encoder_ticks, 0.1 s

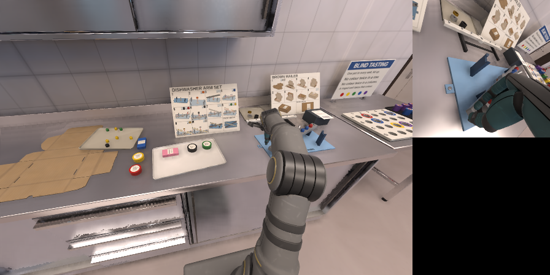R joints 32 24 7 80 -28 45 42, 536 -275 93, 0 -1 -100, 60 -80 1, 1, tips 13 30 104, 13 49 105, 5 37 57. Torso joints 463. Base. Camera 25 141 565, 78 -16 -61, -20 -98 0
2407,2326,2132,2960,1727,2558,2531,1,13,30,104,13,49,105,5,37,57,463,0,0,2048

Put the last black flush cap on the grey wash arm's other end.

2362,2291,2127,3008,1703,2565,2589,15,12,20,104,13,59,105,5,37,61,463,0,0,2048
